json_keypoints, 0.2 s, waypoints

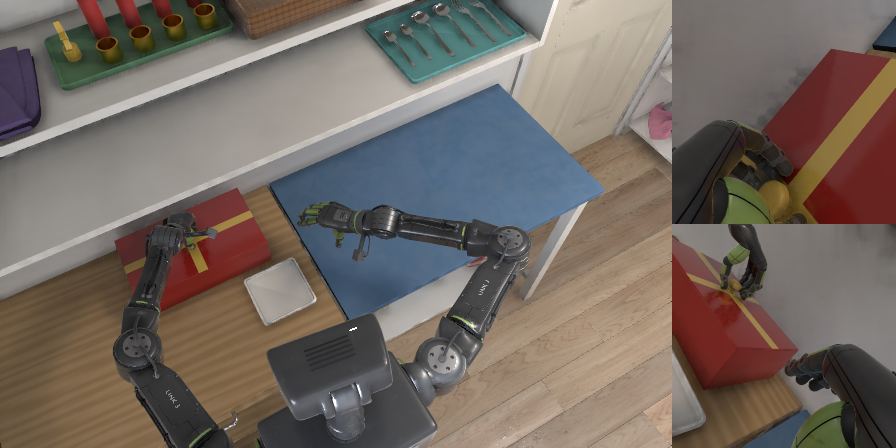R 542 -207 944, 34 26 -91, 72 55 42, 96, tips 15 -12 123, 21 106 124, 4 106 125, -13 107 122, -28 104 102. L 714 101 921, 7 -2 -100, -94 35 -7, 36, tips 15 -26 123, 21 -76 125, 6 -78 125, -14 -75 122, -28 -76 110. Base. Camera -190 92 2206, 49 -23 -84, -48 -88 -4
{"right": {"points": [501.1, -237.8, 1052.2, 500.0, -239.0, 918.9, 583.5, -175.3, 968.2], "thumb": [15.0, -12.2, 122.8], "index": [20.8, 106.1, 124.1], "middle": [3.7, 106.5, 125.2], "ring": [-12.6, 106.7, 121.7], "little": [-28.3, 104.5, 102.2]}, "left": {"points": [706.5, 103.7, 1040.4, 688.1, 110.5, 918.7, 740.6, 91.0, 922.6], "thumb": [15.3, -26.1, 122.6], "index": [20.9, -76.3, 125.0], "middle": [5.9, -78.4, 124.9], "ring": [-13.6, -74.9, 121.8], "little": [-28.5, -76.1, 110.5]}, "base": [0.0, 0.0, 0.000]}

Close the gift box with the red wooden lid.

{"right": {"points": [501.1, -237.5, 1052.6, 499.4, -238.2, 919.3, 583.5, -175.2, 968.4], "thumb": [15.1, -12.4, 122.8], "index": [20.8, 105.9, 123.7], "middle": [3.7, 106.7, 125.1], "ring": [-12.5, 106.6, 121.8], "little": [-27.6, 103.8, 102.3]}, "left": {"points": [705.2, 103.7, 1036.4, 658.6, 121.6, 912.9, 766.8, 81.6, 920.5], "thumb": [17.7, 33.7, 112.3], "index": [20.8, -103.6, 125.0], "middle": [4.8, -106.0, 125.1], "ring": [-12.6, -107.2, 121.9], "little": [-27.9, -102.8, 102.8]}, "base": [-0.1, -0.2, 0.000]}
